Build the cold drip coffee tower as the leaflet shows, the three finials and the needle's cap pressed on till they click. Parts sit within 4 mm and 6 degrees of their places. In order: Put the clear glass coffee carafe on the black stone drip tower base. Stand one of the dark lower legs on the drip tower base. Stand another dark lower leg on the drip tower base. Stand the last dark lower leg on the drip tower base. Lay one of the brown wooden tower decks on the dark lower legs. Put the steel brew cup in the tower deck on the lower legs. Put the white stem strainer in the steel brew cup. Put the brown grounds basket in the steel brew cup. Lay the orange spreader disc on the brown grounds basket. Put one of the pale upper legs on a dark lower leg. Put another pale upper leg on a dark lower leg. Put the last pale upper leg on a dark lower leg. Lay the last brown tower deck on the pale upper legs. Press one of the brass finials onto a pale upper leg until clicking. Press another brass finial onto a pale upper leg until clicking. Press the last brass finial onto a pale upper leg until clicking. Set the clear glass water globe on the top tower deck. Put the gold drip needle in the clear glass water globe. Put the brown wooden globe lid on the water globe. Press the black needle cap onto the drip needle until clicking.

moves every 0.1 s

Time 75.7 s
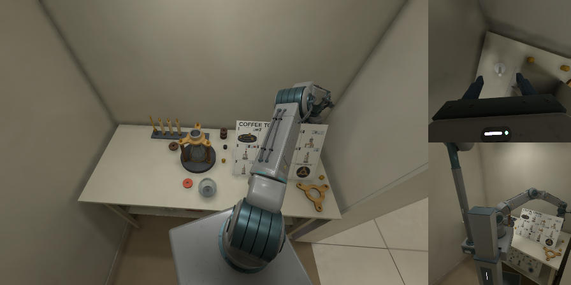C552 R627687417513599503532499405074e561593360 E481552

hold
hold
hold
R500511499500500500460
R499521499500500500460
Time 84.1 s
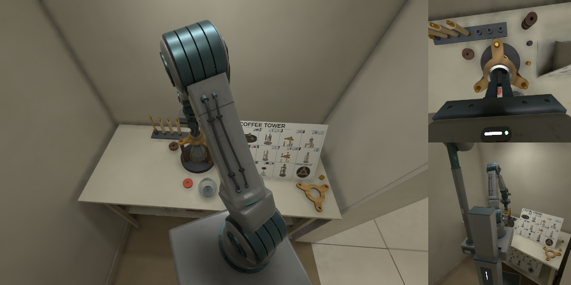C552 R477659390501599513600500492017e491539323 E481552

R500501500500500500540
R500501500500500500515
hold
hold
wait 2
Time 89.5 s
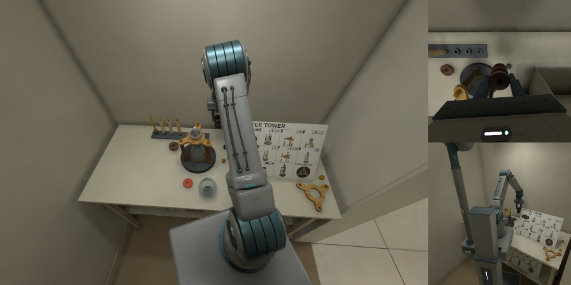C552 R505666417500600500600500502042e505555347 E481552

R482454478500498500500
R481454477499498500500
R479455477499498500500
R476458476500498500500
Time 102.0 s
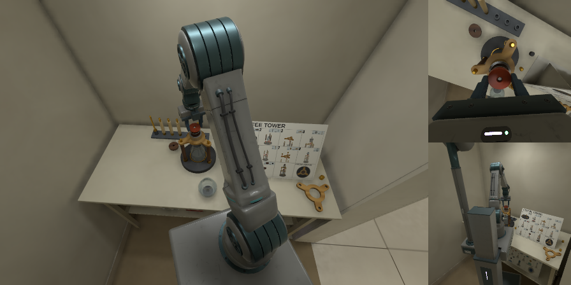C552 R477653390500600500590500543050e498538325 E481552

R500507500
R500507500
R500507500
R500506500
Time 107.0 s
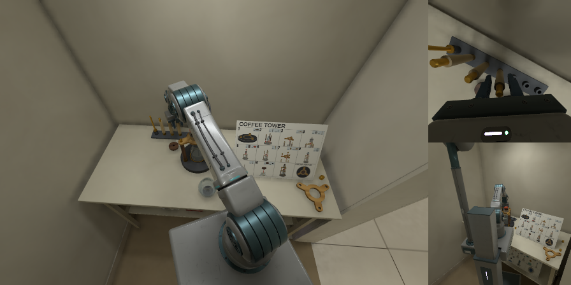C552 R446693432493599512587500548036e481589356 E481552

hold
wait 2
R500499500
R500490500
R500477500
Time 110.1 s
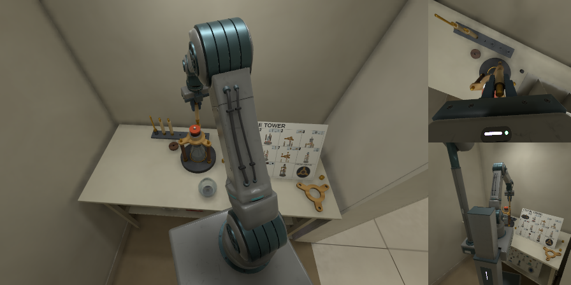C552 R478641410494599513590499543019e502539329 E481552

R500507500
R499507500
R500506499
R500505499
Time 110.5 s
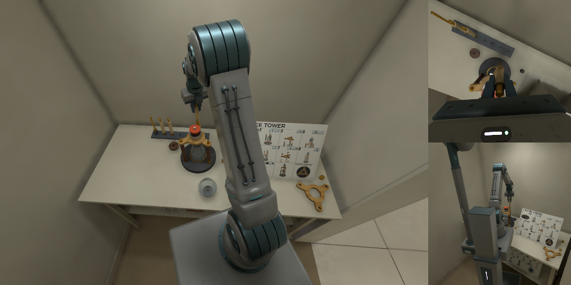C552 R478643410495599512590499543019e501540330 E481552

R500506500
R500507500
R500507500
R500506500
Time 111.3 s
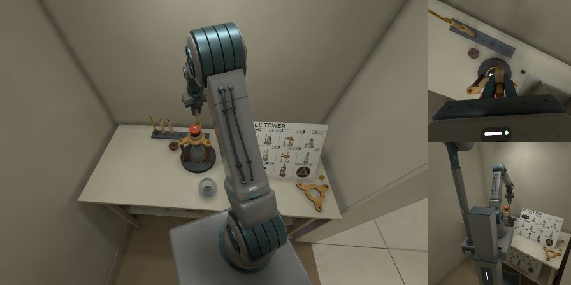C552 R478648410495599512590499543019e500541332 E481552

hold
R500501500
hold
hold
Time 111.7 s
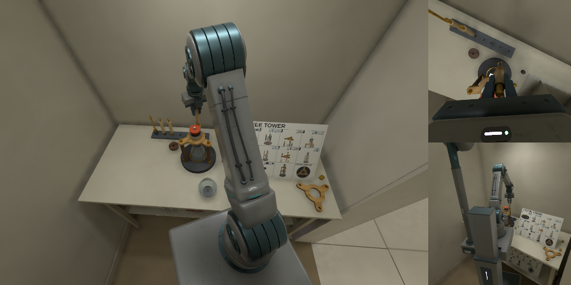C552 R478648410495599512590499543019e500542332 E481552

hold
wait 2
R501501500500500500517
hold
hold
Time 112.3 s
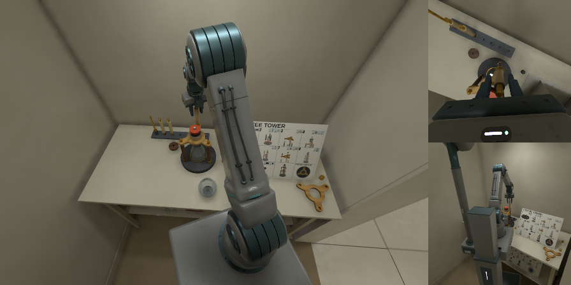C552 R478648410495599512590499543036e500542332 E481552

hold
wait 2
R499489499
R499476499
R499465500
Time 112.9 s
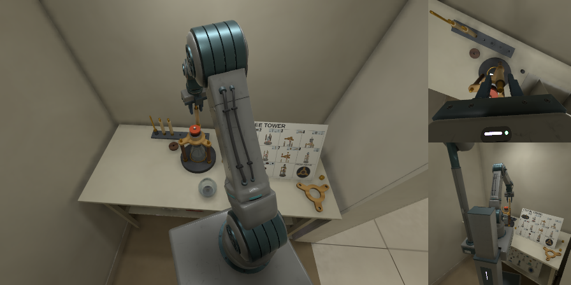C552 R478643409495599513590499543036e501540329 E481552

R500464501
R498471504
R495481507
R491489510
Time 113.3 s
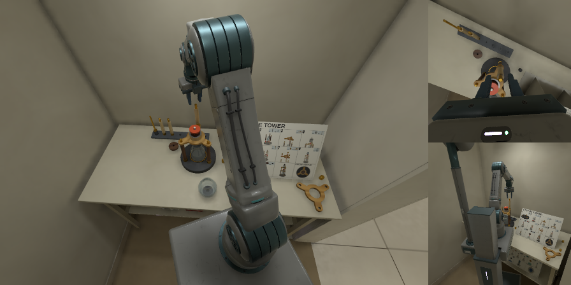C552 R477630411495599513590499543036e502537326 E481552

R488493513500499500500
R484498516
R479505517
R470517519500499501500
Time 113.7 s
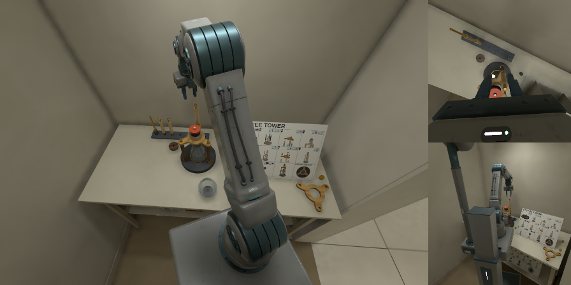C552 R470629417495599512590499544036e498542331 E481552

R462527521500498501500
R460534519500498500500
R460538516500498500500
R462541513
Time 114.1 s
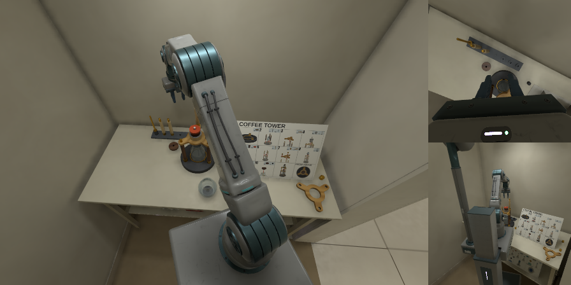C552 R457640424495599512589499546036e489555341 E481552

R464543513501498501500
R465544512
R467544511
R473541510
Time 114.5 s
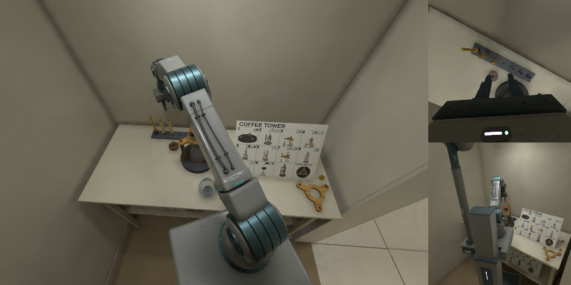C552 R442657429494599512588500548036e480572349 E481552

R480537508
R488529505
R494522502
R498512501500499500500
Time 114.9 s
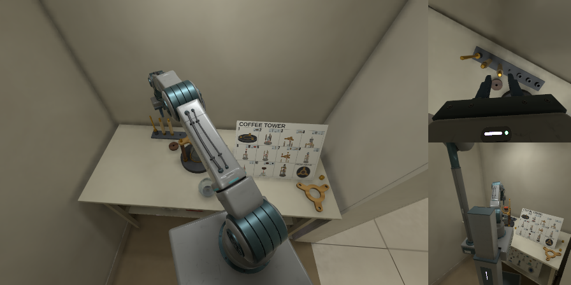C552 R434672432494599512588500548036e477584352 E481552

hold
hold
hold
hold
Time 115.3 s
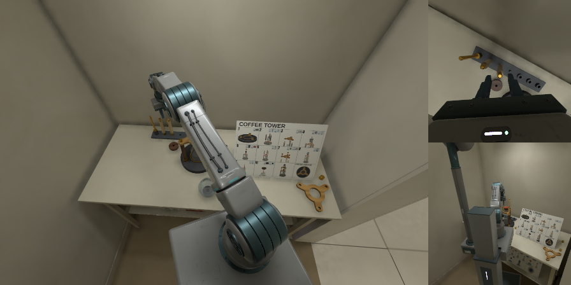C552 R434673432494599512587500549036e476585352 E481552

R500511501
R500522502
R500532501
R500535500
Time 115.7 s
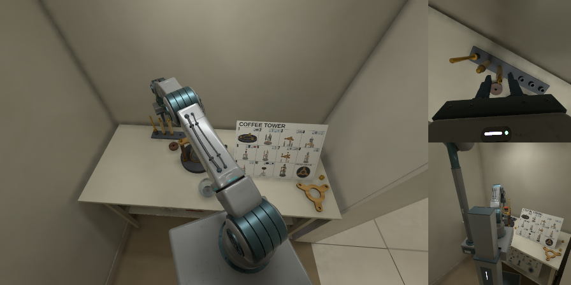C552 R434682433494599512587500549036e476590354 E481552

R500532500501501501500
R500527500
R500520500
R500515500
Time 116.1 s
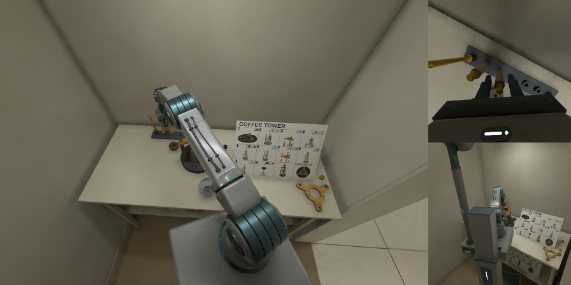C552 R434692433493599513588500548036e475596355 E481552

R500508500
R500503500
hold
hold
R500501500500500500464
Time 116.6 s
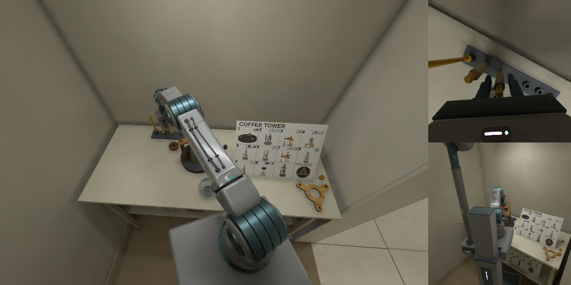C552 R434693433493599513588500548036e475598355 E481552

hold
hold
hold
R500499500
R500490500
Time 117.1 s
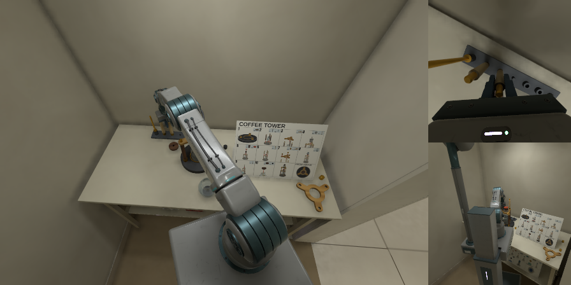C552 R434693433493599513588500548019e475597355 E481552

R500478500
R502469498
R504466494
R506461488
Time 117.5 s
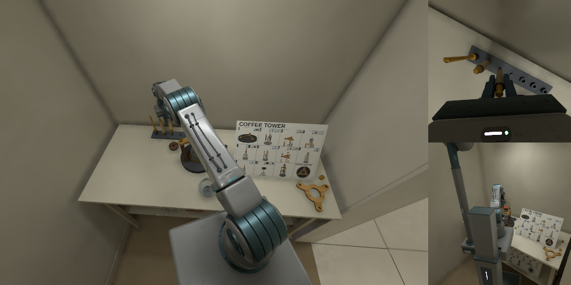C552 R435682432493599513588500548019e476588353 E481552

R509456481
R512454476499501499500
R515455474
R516458472499502499500
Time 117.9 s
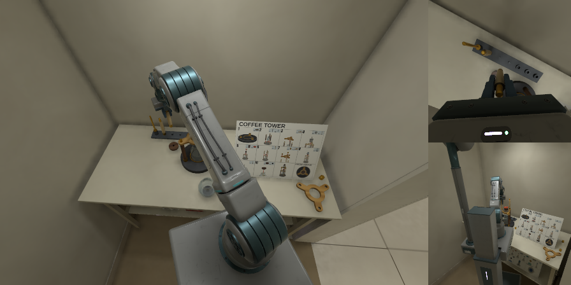C552 R439663423494599513588500547019e480567345 E481552

R518460469
R519463467
R519465466500501500500
R519468464
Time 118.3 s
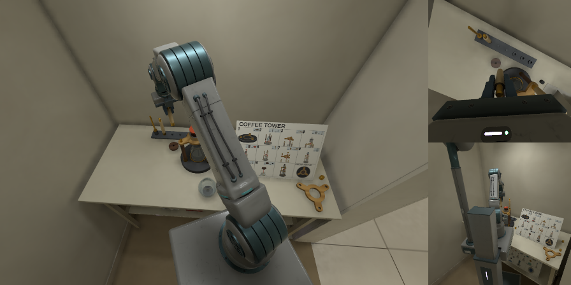C552 R446647409494599513589500546019e486549333 E481552

R520471461499502499500
R521479458
R522489458
R520498463
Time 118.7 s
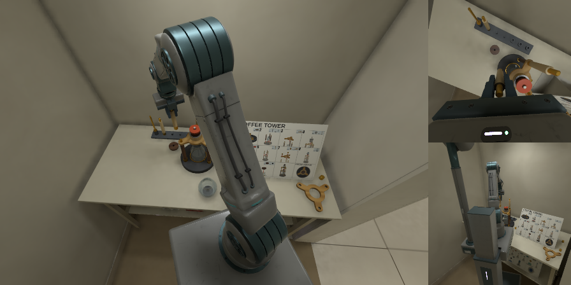C552 R455638393494599513590499544019e494535318 E481552

R516504471
R510509481
R506511489
R502508495500501500500
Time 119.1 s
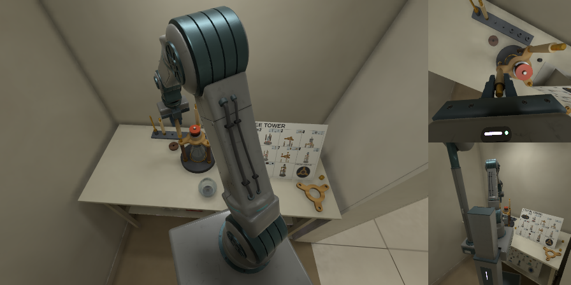C552 R460640384495599512590499544019e497531313 E481552

hold
R500501500
hold
hold
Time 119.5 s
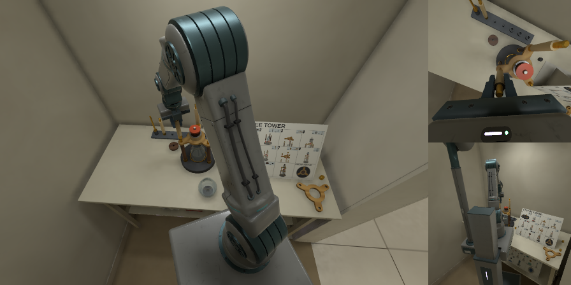C552 R460641383495599513590499543019e497531313 E481552

R501503500
R501505500500500501500
R500506500
R500506500
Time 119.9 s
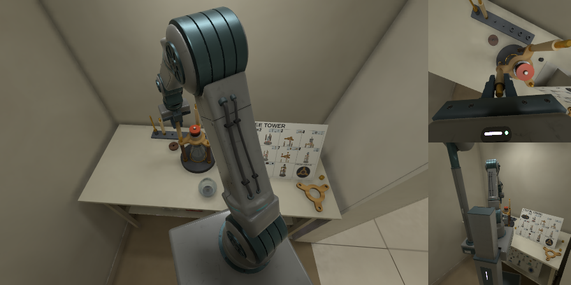C552 R460642383494599513590500543019e496532314 E481552

R500507500
R500507500501500500500
R500506500
R500506499
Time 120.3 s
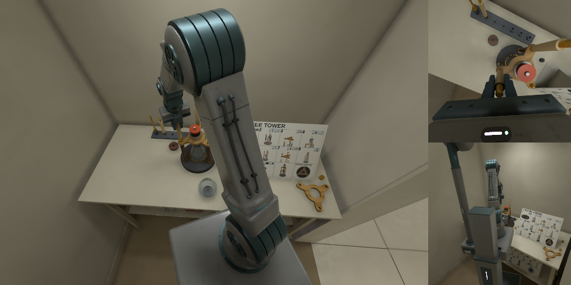C552 R460645383494599513590500543019e496532315 E481552

R500506500
R500506500
R500506500
R500507500
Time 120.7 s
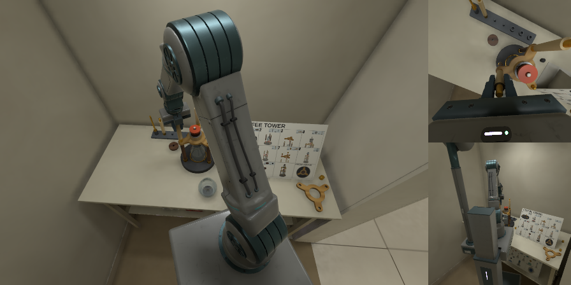C552 R460647383494599513590500543019e495533315 E481552

R500507500
R501506500
hold
R500501500
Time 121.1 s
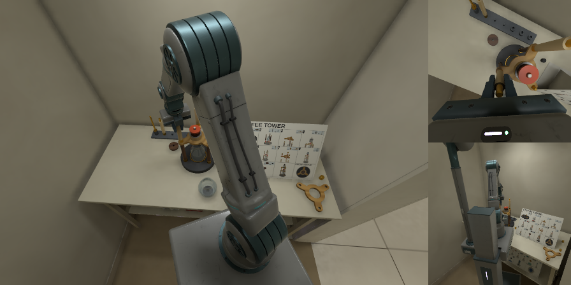C552 R460648383493599513590500543019e495533316 E481552

hold
hold
hold
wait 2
R501501500500500500517
